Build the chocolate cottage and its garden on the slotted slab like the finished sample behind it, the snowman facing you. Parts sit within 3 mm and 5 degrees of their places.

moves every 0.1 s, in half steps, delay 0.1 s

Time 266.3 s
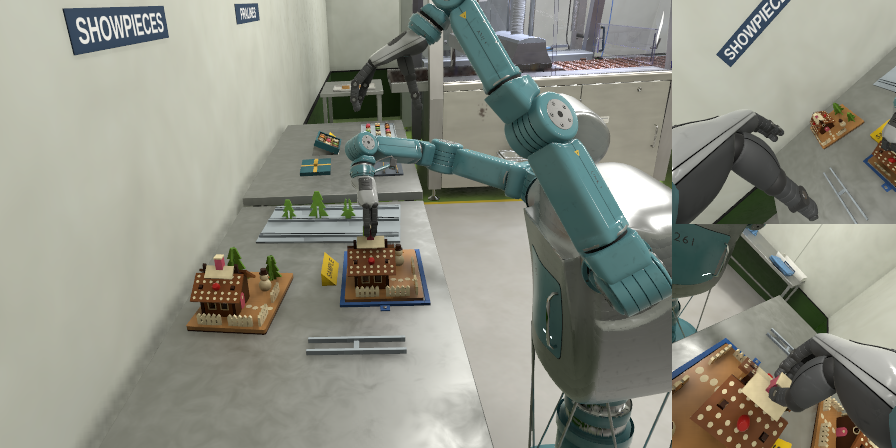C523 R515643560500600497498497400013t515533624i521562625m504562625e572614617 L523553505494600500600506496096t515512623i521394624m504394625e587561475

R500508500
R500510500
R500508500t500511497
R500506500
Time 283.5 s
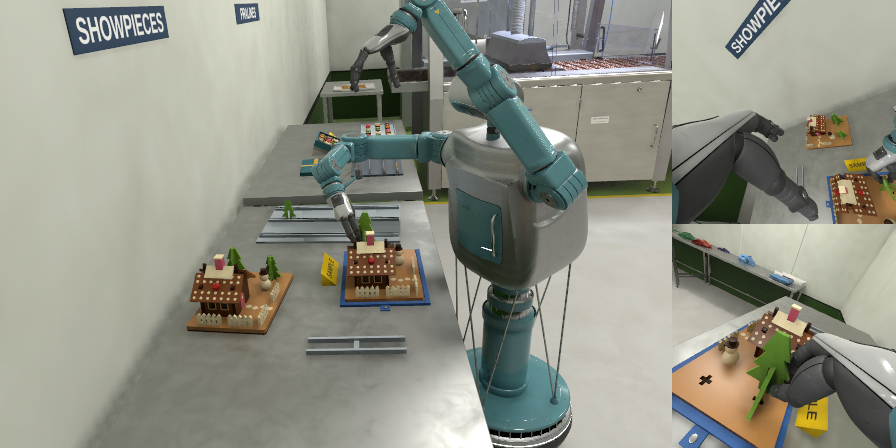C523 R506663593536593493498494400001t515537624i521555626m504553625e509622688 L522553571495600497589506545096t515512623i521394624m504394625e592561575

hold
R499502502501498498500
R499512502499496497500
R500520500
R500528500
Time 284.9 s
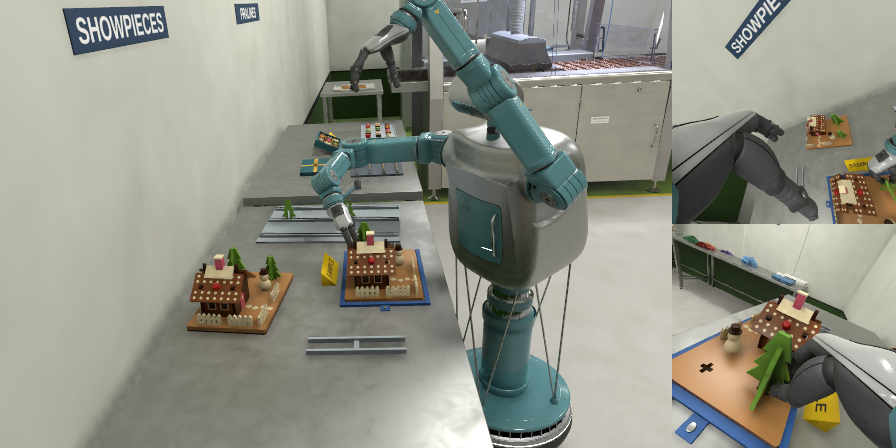C523 R506671593538592493499492400001t515537624i521555626m504553626e509627688 L522553571495600497589506545096t515512623i521394624m504394625e592561575

R501504498499494497500
R501504498
R500504500
R500506500
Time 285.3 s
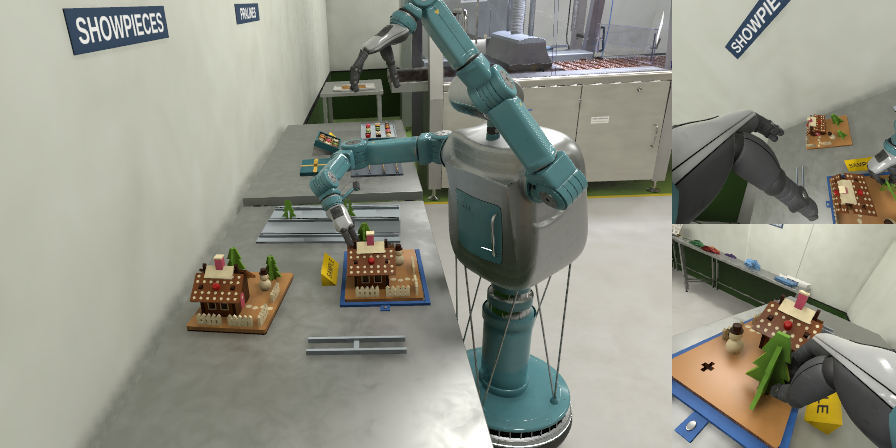C523 R506672593539592493502492400001t515537624i521555625m504554625e509628687 L522553571495600497589506545096t515512623i521394624m504394625e592561575

R500508500
R500508500
R500506500
R500504500500498500500
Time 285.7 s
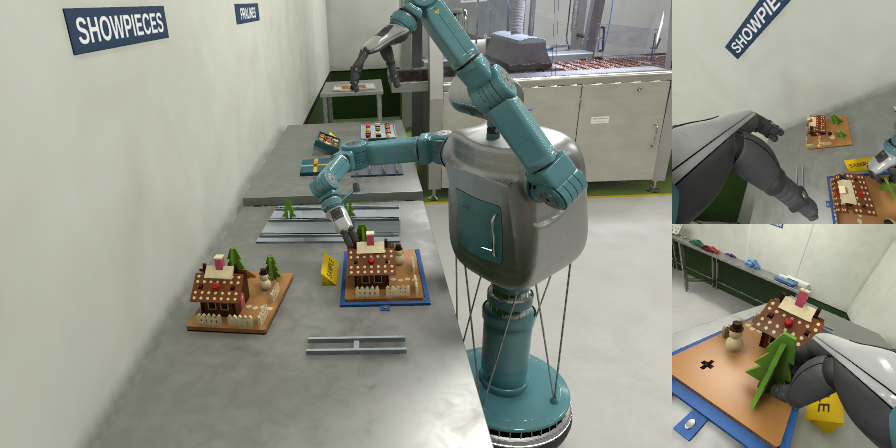C523 R506673593539592493502492400001t515538624i521554625m504554625e509628687 L522553571495600497589506545096t515512623i521394624m504394625e592561575

hold
hold
hold
hold
hold
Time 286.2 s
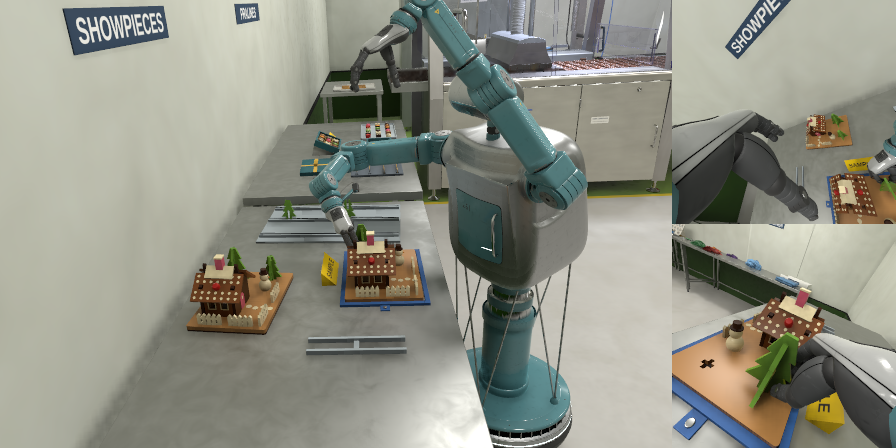C523 R506673593539592493503492400001t515538624i521554625m504554625e509629687 L522553571495600497589506545096t515512623i521394624m504394625e592561575

R502498501499502502500
R502494501
R500492500499502502500
R500492500500502504500
R500492500
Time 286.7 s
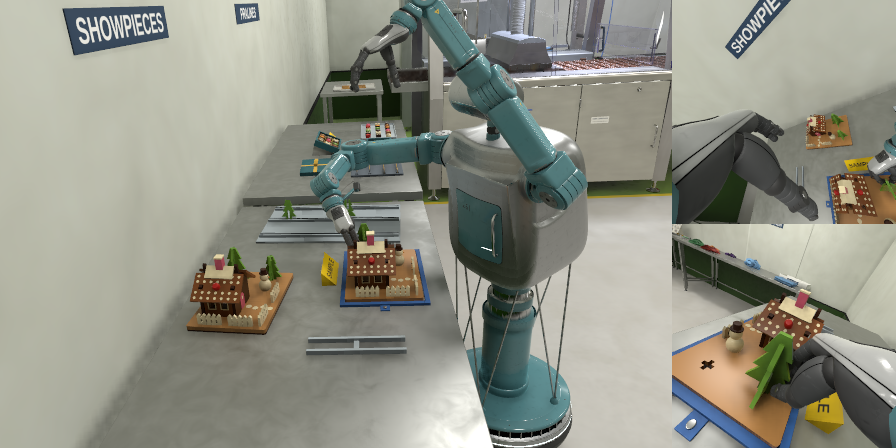C523 R506672593538592493502491400001t515538624i521554625m504554625e509628688 L522553571495600497589506545096t515512623i521394624m504394625e592561575

hold
hold
hold
R500500500501504498500
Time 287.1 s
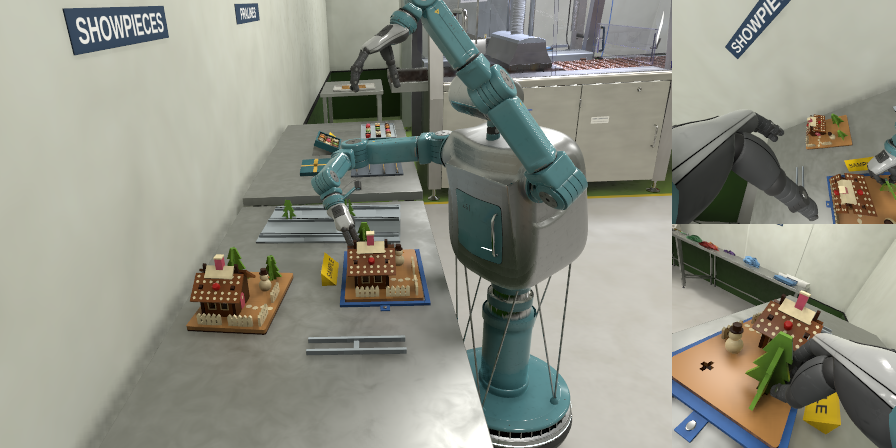C523 R507671593536593493501492400001t515538624i521554625m504554625e509627688 L522553571495600497589506545096t515512623i521394624m504394625e592561575

R500500500501508498500
R500502500501506498500
R500506500
R500508500
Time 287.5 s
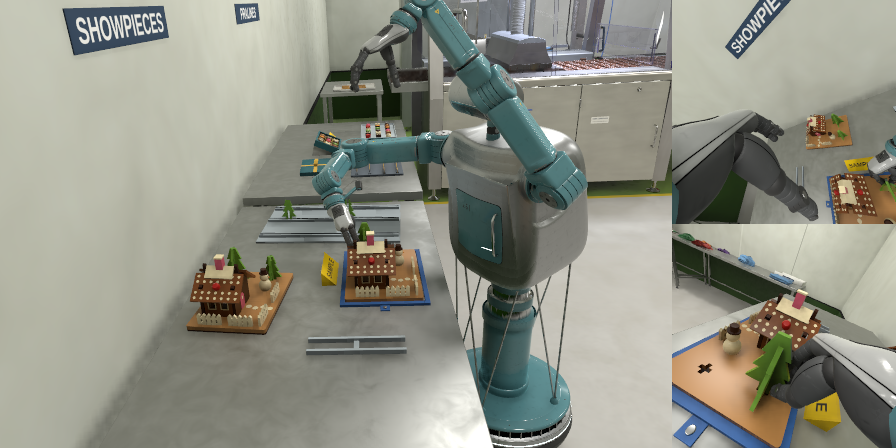C523 R507672593537592492498492400001t515538624i521554625m504554625e509627689 L522553571495600497589506545096t515512623i521394624m504394625e592561575

R500508500
R500506500
R500506500
hold
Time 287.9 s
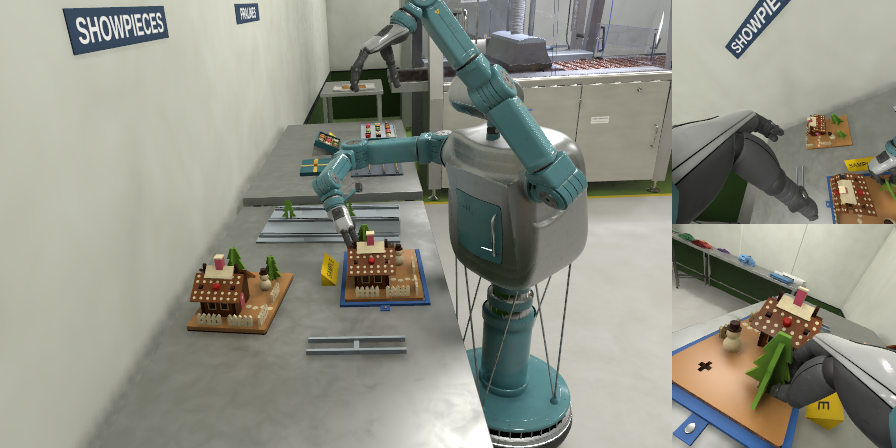C523 R507673593537592492498492400001t515538624i521554625m504554625e509628689 L522553571495600497589506545096t515512623i521394624m504394625e592561575

hold
hold
hold
R500502500
R500506500501500498500
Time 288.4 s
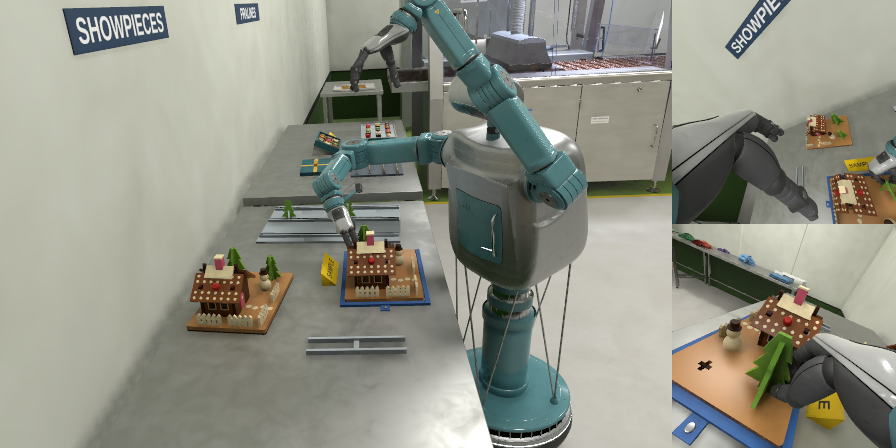C523 R507673593537592492498492400001t515538624i521554625m504554625e509628689 L522553571495600497589506545096t515512623i521394624m504394625e592561575

R498508499
R498508499
Rt501506499i500496499m500497499
R500502500t500502500i500499500m500499500
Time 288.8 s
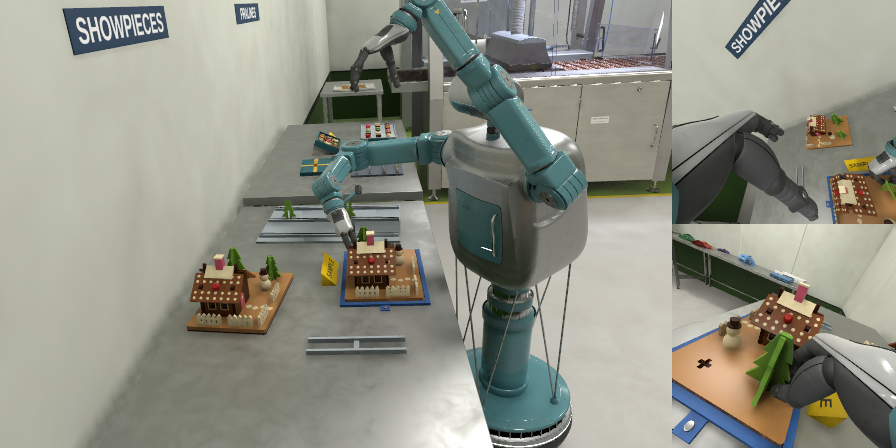C523 R506675593538592492498493400001t515538624i521554625m504554625e509629688 L522553571495600497589506545096t515512623i521394624m504394625e592561575

Rt500499500i500501500m500501500
Ri500501500m500501500
Rt500498499i500502499m500502499
Rt500498500i500503500m500503500
Rt500496500i500504500m500504500
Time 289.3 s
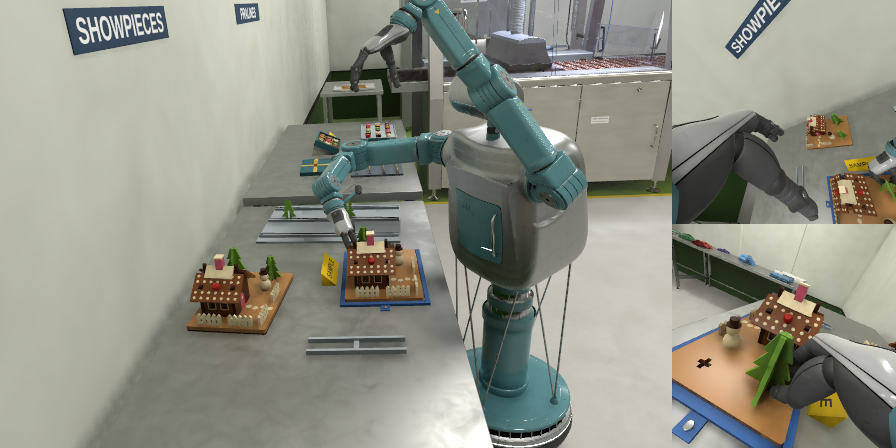C523 R506675593538592492498493400005t515536624i522556625m504556626e509629688 L522553571495600497589506545096t515512623i521394624m504394625e592561575

Rt500497500i500504500m500505500
Rt500499500
hold
Rt500500501
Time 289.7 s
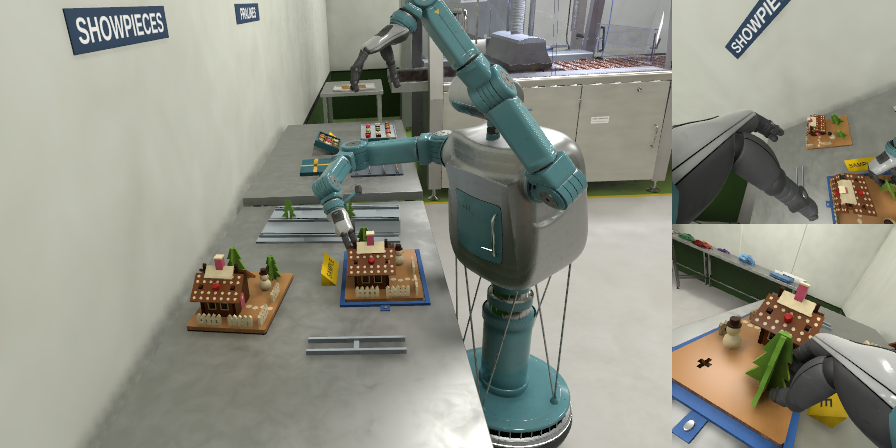C523 R506675593538592492498493400012t515533624i521560625m504561625e509629688 L522553571495600497589506545096t515512623i521394624m504394625e592561575

hold
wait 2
R500498500
R497494501e498490499
R491480501 Le499500497
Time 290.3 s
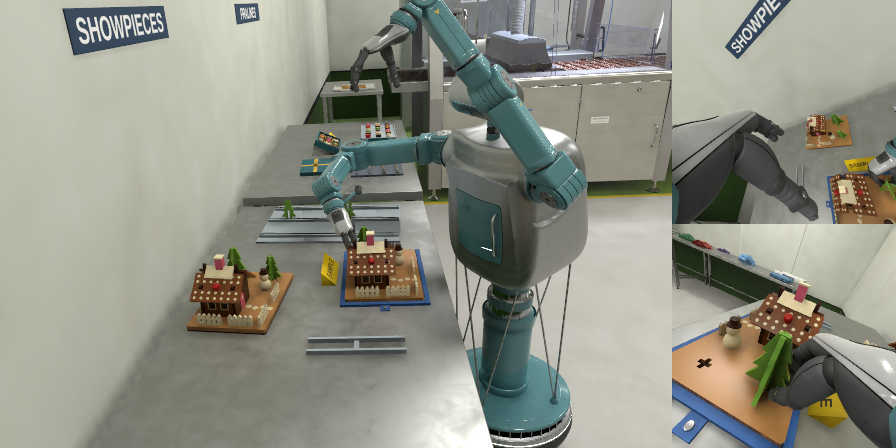C523 R506675593538592492498493400013t515533625i522561625m504561625e509628688 L522553571495600497589506545096t515512623i521394624m504394625e592561575

R486464503
R482440504
R482424504
R484406503
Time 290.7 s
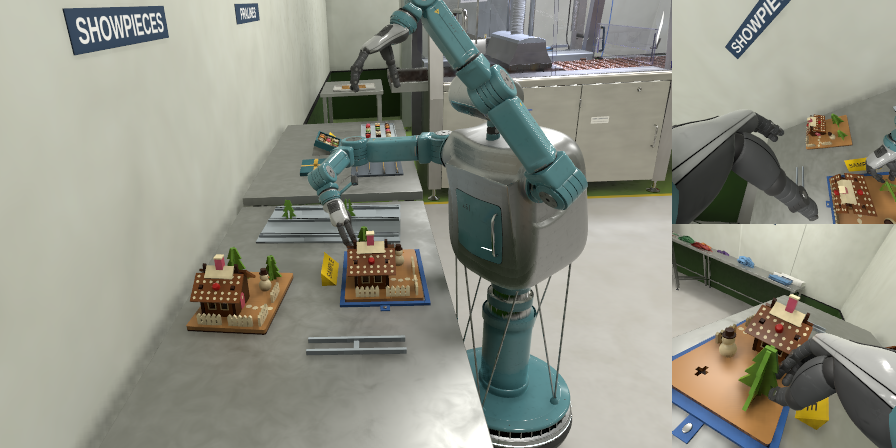C523 R503666594538592492497492400013t515533625i522561625m504561625e509625688 L522553571495600497589506545096t515512623i521394624m504394625e592561575

R489398500e498452493
R496394500e499448491 Le500500500
R500400500e502454490
R499418502e502464490
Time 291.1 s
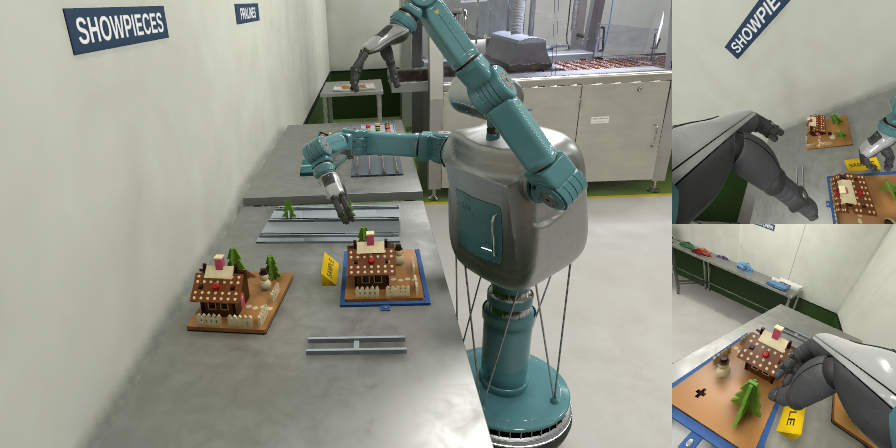C523 R501645594538592492498493400013t515533625i522561625m504561625e508616687 L522553570495600497589506545096t515512623i521394624m504394625e592561574

R500440500e502474490
R500468500e500486494
R500486500e501494498
R500496500
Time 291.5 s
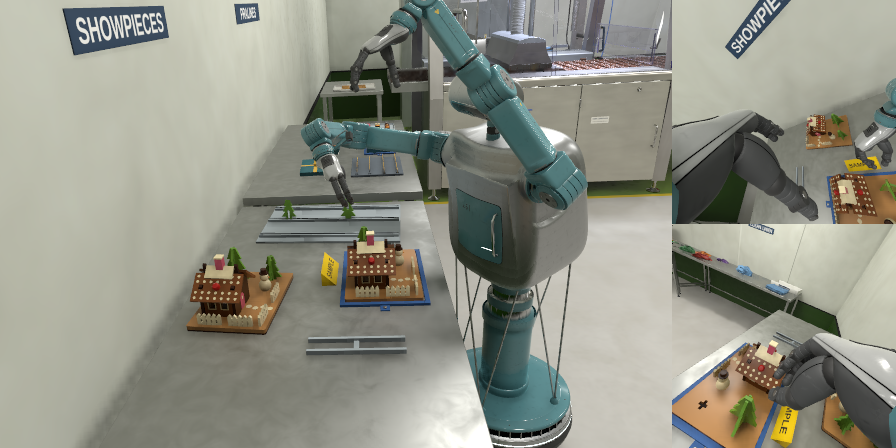C523 R501634594538592492498493400013t515533625i522561625m504561625e509610685 L522553571495600497589506545096t515512623i521394624m504394625e592561575

hold
R500500500
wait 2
B499501495
B496502481
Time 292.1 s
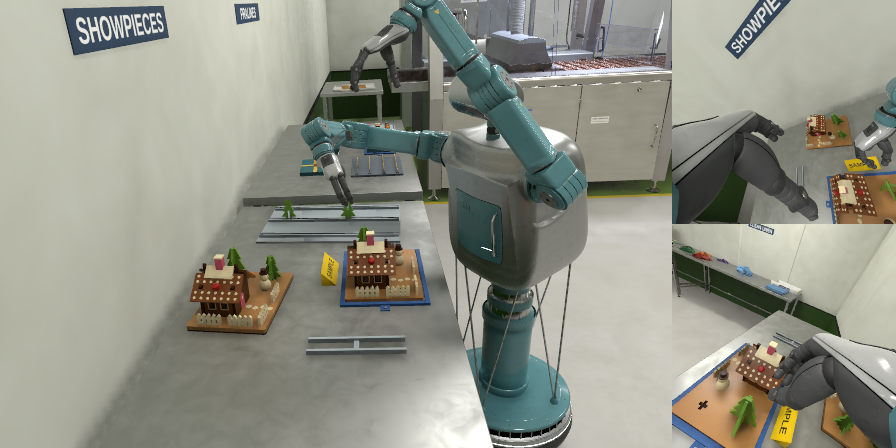C523 R501633594538592492498493400013t515533625i522561625m504561625e509610685 L522553571495600497589506545096t515512623i521394624m504394625e592561575

B492504463
B488506449
B487507442
B487506443
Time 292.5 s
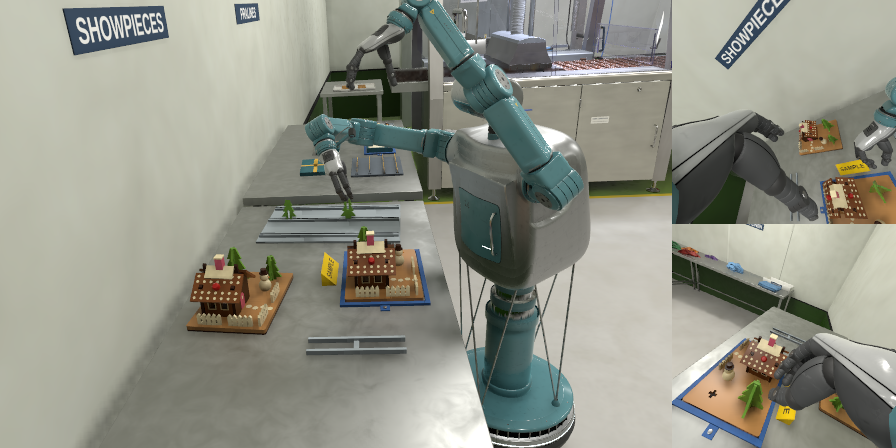C523 R502633610537592488485493401013t515533625i522561625m504561625e523610702 L520553584494600498594506534096t515512623i521394624m504394625e590561581

B490505453
B493503469
hold
hold
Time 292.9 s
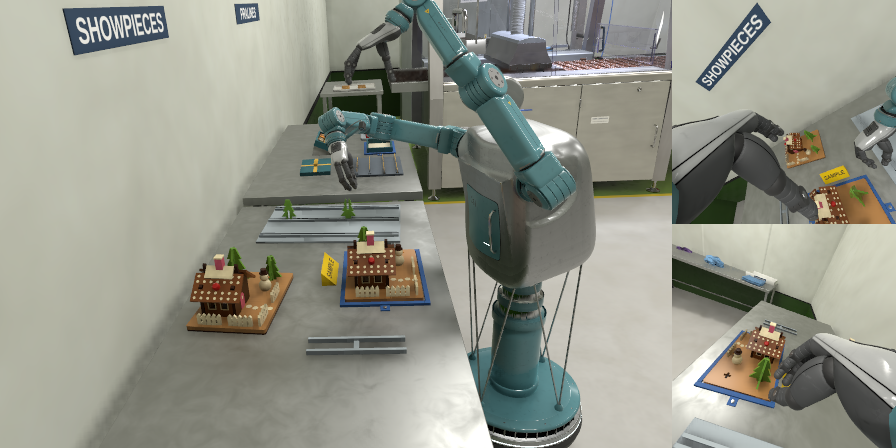C523 R506633626535592483474492404013t515533625i522561625m504561625e534610712 L520553598494600498597506522096t515512623i521394624m504394625e589561585

hold
hold
hold
R500500502
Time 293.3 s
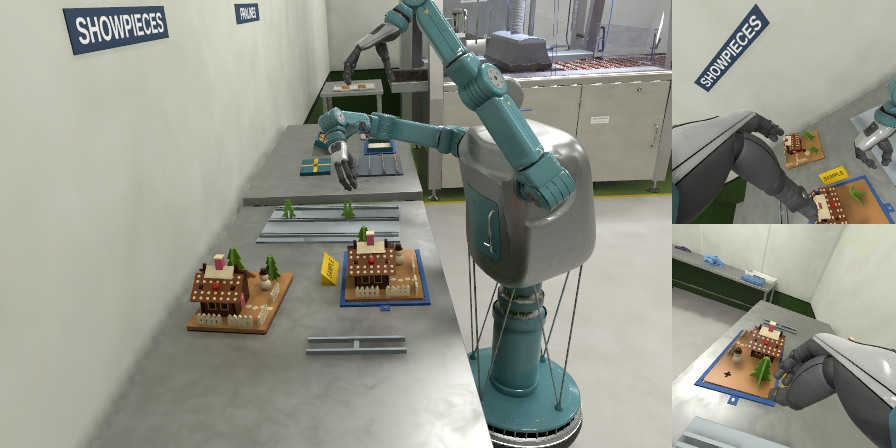C523 R505634625535592483474493404013t515533625i522561625m504561625e534610712 L520553598494600499597506522096t515512623i521394624m504394625e589561585

R499504506500500502500
R498510520502498504500
R498516538503496508500
R495526560506494515500
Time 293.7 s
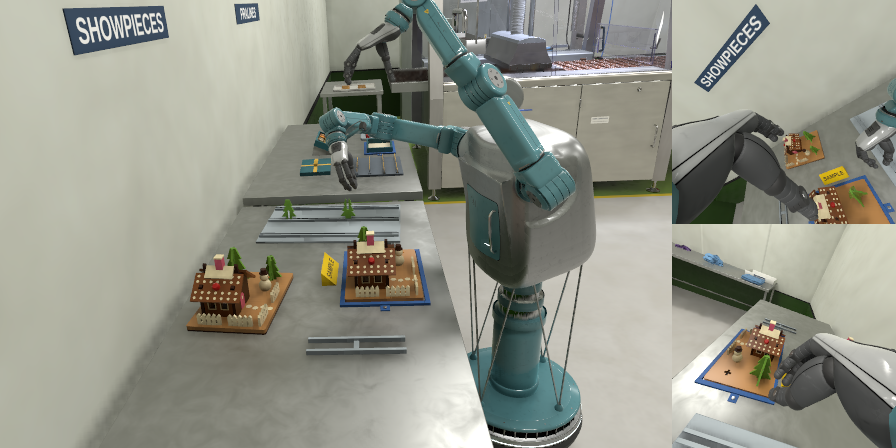C523 R505634627534593484474493404013t515533625i522561625m504561625e535611713 L520553598494600499597506522096t515512623i521394624m504394625e589561585

R493536578508492519500
R492544590508492521500
R491546598509492523500e541514563
R491548600509490523500e545512561
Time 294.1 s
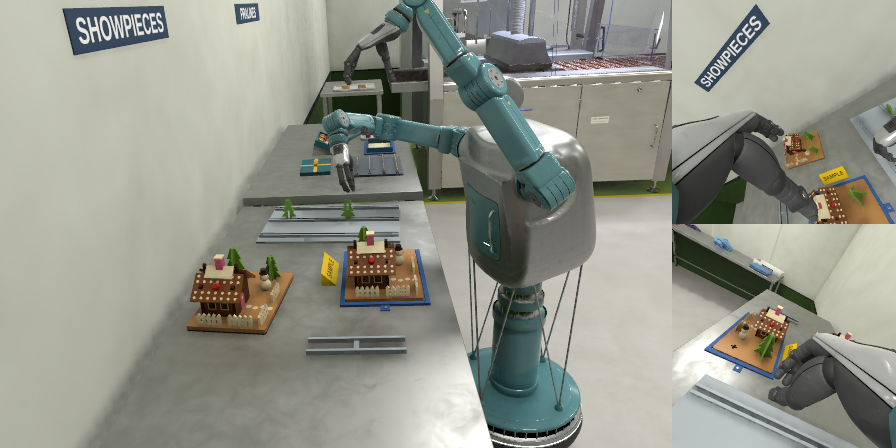C523 R504641642523597490480494402013t515533625i522561625m504561625e540614724 L520553598494600499597506522096t515512623i521394624m504394625e589561585

R491546596509490523500 Le502500502
R492546588510492521500
R496542576508492519500
R496534552505494513500
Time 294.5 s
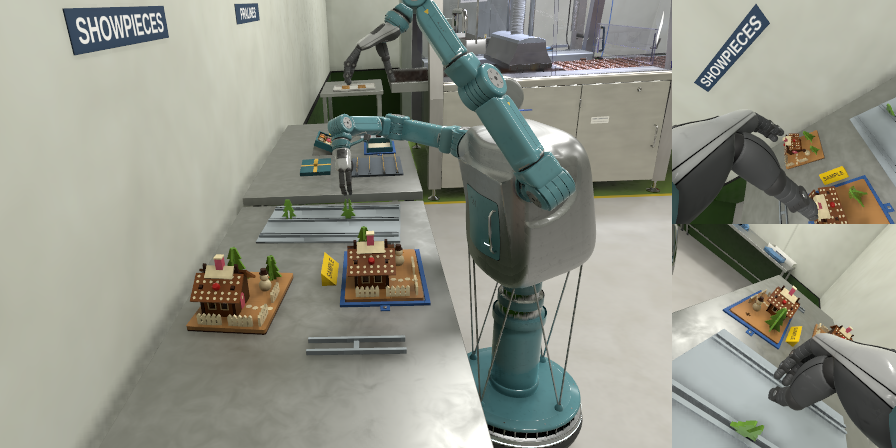C523 R501651662507600497487498401013t515533625i522561625m504561625e550617735 L520553598494600499597506522096t515512623i521394624m504394625e589561585

R497524530503498506500
R498514514
hold
hold
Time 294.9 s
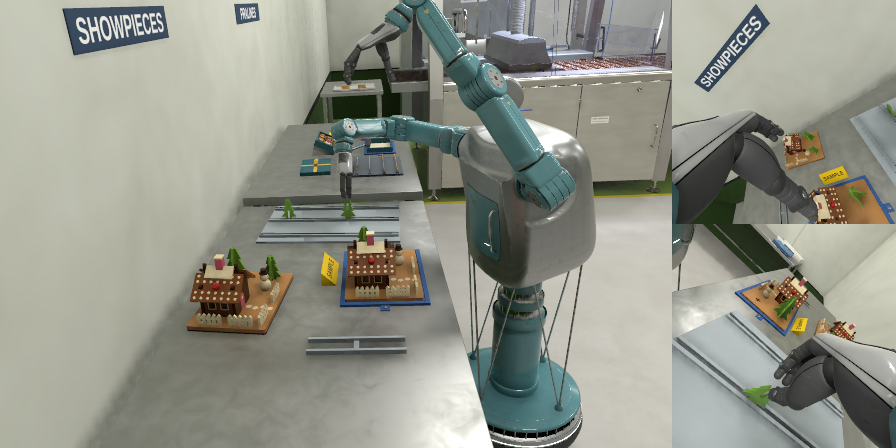C523 R501657670500600500489500401013t515533625i522561625m504561625e554619739 L520553598494600499597506522096t515512623i521394624m504394625e589561585

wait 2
R500502500
R500504500500498502500
R500516500
R498530500
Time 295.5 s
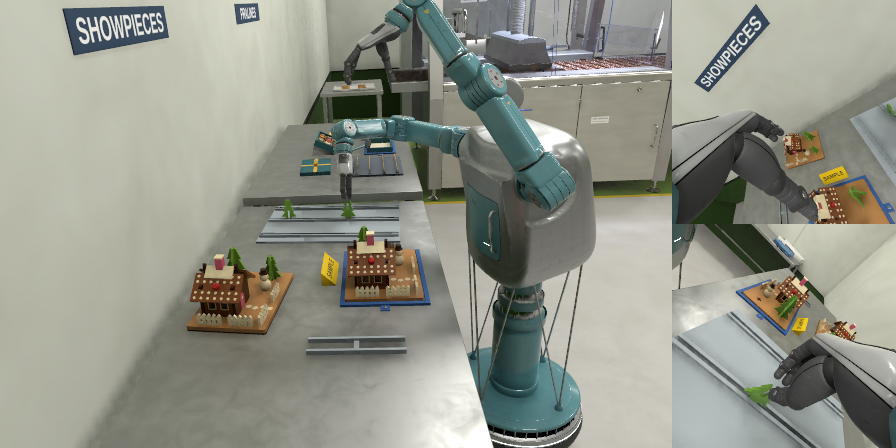C523 R501658671500600500490500401013t515533625i522561625m504561625e554619739 L520553598494600499597506522096t515512623i521394624m504394625e589561585

R498548500
R498556500
R500554502
R500542502
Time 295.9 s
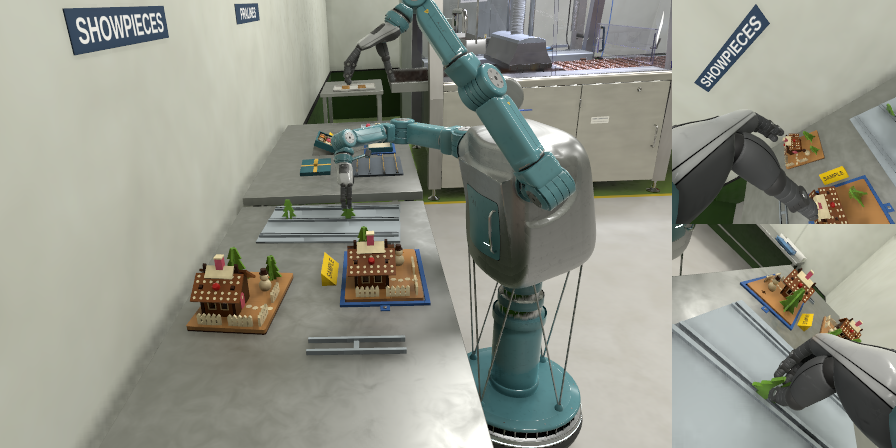C523 R500667670500600500490500400013t515533625i522561625m504561625e555622740 L520553598494600499597506522096t515512623i521394624m504394625e589561585

R500524500
R500512500
hold
hold
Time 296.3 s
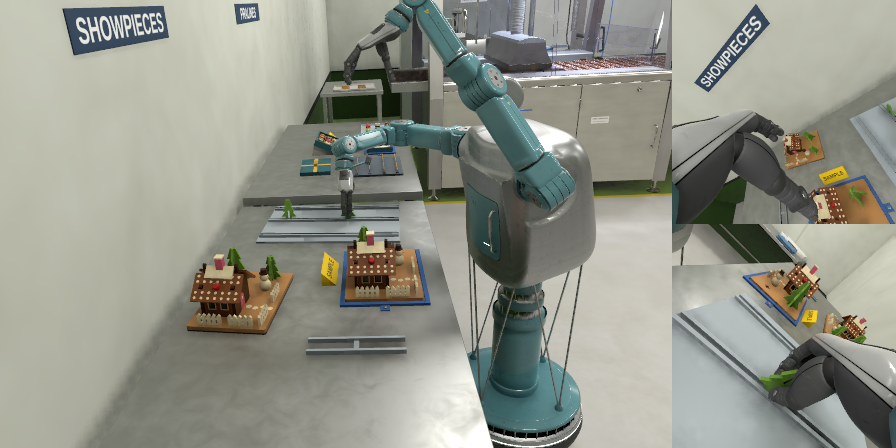C523 R500672671500600500490500400013t515533625i522561625m504561625e555624740 L520553598494600499597506522096t515512623i521394624m504394625e589561585

Rt500505499i500498500m500497500
Rt500507499i500496500m500495500
Rm500495500
Rt500504500i500496500m500495500
Rt500499500i500495500m500495500
